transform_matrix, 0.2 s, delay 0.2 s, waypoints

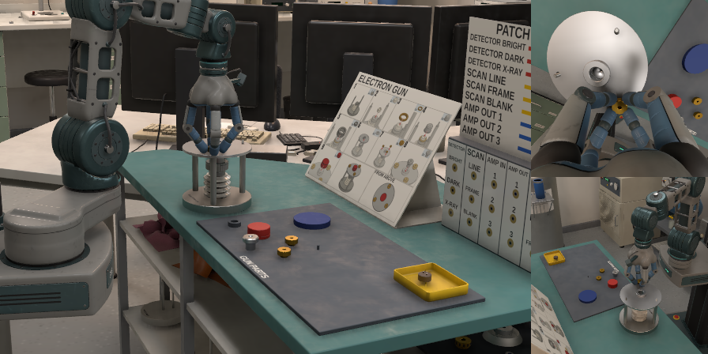R 396 327 157, 0 0 -100, -1 -100 0, 20, tips 0 -19 157, 20 0 157, 0 20 157, -20 0 157. Base. Camera 217 -1446 625, 16 94 -29, 99 -16 2
matrix: 1.000 -0.009 -0.003 0.396 -0.009 -1.000 0.002 0.327 -0.003 -0.002 -1.000 0.157; gripper: 0.020; thumb: 0.000 -0.019 0.157; index: 0.020 0.000 0.157; middle: 0.000 0.020 0.157; ring: -0.020 0.000 0.157
base: 0.000 0.000 0.000

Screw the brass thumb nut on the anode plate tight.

matrix: 0.998 -0.057 -0.002 0.396 -0.056 -0.998 0.002 0.327 -0.002 -0.002 -1.000 0.158; gripper: 0.005; thumb: 0.000 -0.012 0.153; index: 0.008 0.000 0.151; middle: 0.000 0.007 0.151; ring: -0.008 0.000 0.152
